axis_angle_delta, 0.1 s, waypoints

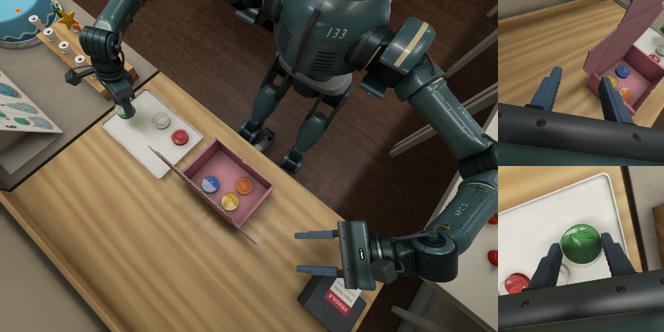R 531 -367 84, 26 -5 -96, -18 -98 0, 52. L 573 269 224, 52 -72 -47, -81 -59 -1, 50. Base. Camera 626 155 698, -27 -16 -95, -59 81 3

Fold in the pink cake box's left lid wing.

right position: -0.8 9.4 1.9; rotation: -0.16 0.08 0.98 0.6; gripper: 4.7
left position: 0.0 0.0 -0.1; rotation: 0.62 0.49 -0.62 0.5
base: 0.0 0.0 0.0
